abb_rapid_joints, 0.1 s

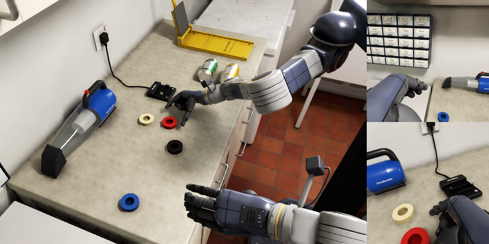R joints -18 90 131 110 3 -51 -55, 493 -422 37, 73 13 -67, 18 -98 1, 65, tips 15 -8 124, 15 101 125, 6 44 74, -10 40 66, -22 39 59. L joints 9 57 -2 83 56 -89 11, 597 75 289, 0 -72 -69, -91 29 -30, 96, tips 15 12 123, 21 -106 124, 4 -106 125, -13 -107 122, -28 -104 102. Torso joints 620. Camera 794 356 830, -28 -65 -71, -92 39 0
T_ROB_R: MoveAbsJ [-17.8,90.4,130.9,110.3,3.1,-50.9,-54.7], vmax, fine, tool0;
T_ROB_R: g_MoveTo 64.8;
T_ROB_R: Set_thumb [15.2,-7.7,124.4];
T_ROB_R: Set_index [15.4,100.7,125.2];
T_ROB_R: Set_middle [5.9,43.6,74.5];
T_ROB_R: Set_ring [-9.7,40.1,66.1];
T_ROB_R: Set_little [-21.6,39.1,59.4];
T_ROB_L: MoveAbsJ [9.0,56.7,-2.0,82.6,56.2,-88.7,10.6], vmax, fine, tool0;
T_ROB_L: g_MoveTo 96.0;
T_ROB_L: Set_thumb [15.0,11.9,123.1];
T_ROB_L: Set_index [21.1,-105.6,124.2];
T_ROB_L: Set_middle [4.0,-106.2,125.3];
T_ROB_L: Set_ring [-12.6,-106.9,121.5];
T_ROB_L: Set_little [-28.1,-104.4,102.2];
Set_torso [620.0];

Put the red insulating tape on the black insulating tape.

T_ROB_R: MoveAbsJ [-17.8,90.4,130.9,110.1,3.1,-50.8,-54.7], vmax, fine, tool0;
T_ROB_R: g_MoveTo 63.9;
T_ROB_R: Set_thumb [15.2,-7.1,124.3];
T_ROB_R: Set_index [15.4,99.7,125.2];
T_ROB_R: Set_middle [6.0,43.6,74.6];
T_ROB_R: Set_ring [-9.8,40.4,66.2];
T_ROB_R: Set_little [-21.5,39.2,59.3];
